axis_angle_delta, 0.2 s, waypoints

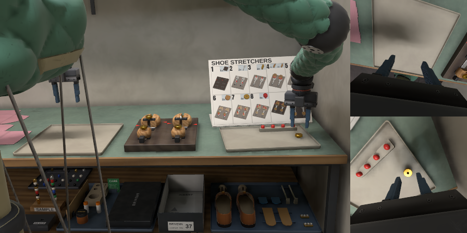R 872 -528 59, 0 0 -100, -5 -100 0, 40. L 626 325 173, 0 0 -100, 30 -95 0, 70. Base. Camera -509 -623 507, 88 38 -29, 38 -92 -5

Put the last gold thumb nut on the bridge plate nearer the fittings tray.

right position: 0.0 0.1 -1.7; rotation: 0.01 0.02 -1.00 2.2
left position: 0.0 0.0 0.0
base: 0.0 0.0 0.0
